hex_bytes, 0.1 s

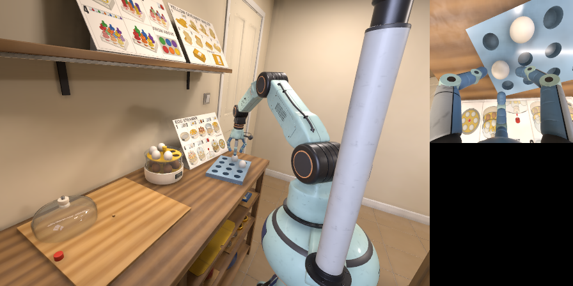R 165 450 1132, 0 100 1, -93 0 -36, 58, tips 0 -37 147, 32 18 147, -32 19 146. Base. Camera 540, 3 34 94, 100 -8 0

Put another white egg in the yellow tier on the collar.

80180089A800800800A8380081F8007E67ED80081A7F3800800800800
